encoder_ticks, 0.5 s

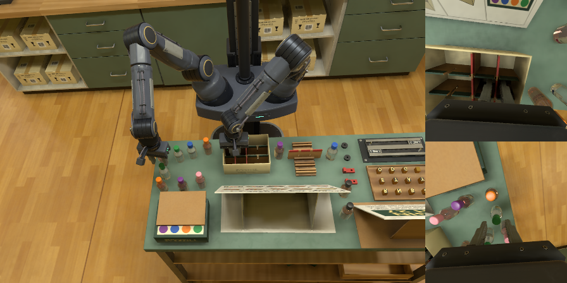R joints 22 23 12 95 -28 61 13, 460 -346 131, 0 0 -100, -19 -98 0, 40. L joints -31 49 9 101 -31 49 62, 386 -53 56, -1 0 -100, 0 -100 0, 17. Torso joints 501. Base. Camera 1120 -7 1255, -55 -10 -83, -2 99 -10
2299,2314,2183,3129,1726,2740,2201,40,1693,2601,2154,3194,1699,2602,2758,17,501,0,0,2048

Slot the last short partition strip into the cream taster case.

2299,2313,2183,3130,1726,2739,2201,40,1692,2569,2165,3187,1716,2640,2745,17,501,0,0,2048
